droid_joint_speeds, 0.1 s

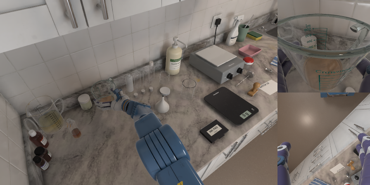R joints 161 0 70 0 -90 -90, 549 -224 1243, 0 0 -100, 0 100 0, 126, tips 0 -75 146, 12 74 147, -12 74 147. L joints 119 40 63 43 46 44, 667 750 1014, 43 88 -21, 90 -44 0, 92, tips 0 56 146, 12 -55 147, -12 -52 147. Torso joints 695. Camera 148 428 1606, 68 19 -70, 22 -97 -5

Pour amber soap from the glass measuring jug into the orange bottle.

[0.00, -0.01, 0.00, 0.00, 0.00, 0.00, 0.00, 0.000, 0.000, 0.000, 0.000, 0.000, 0.000, 0.000, 0.000, 0.000, 0.24, 0.28, 0.14, -0.58, -0.02, 0.39, 0.39, 0.000, 0.000, 0.000, 0.000, 0.000, 0.000, 0.000, 0.000, 0.000, -0.001]
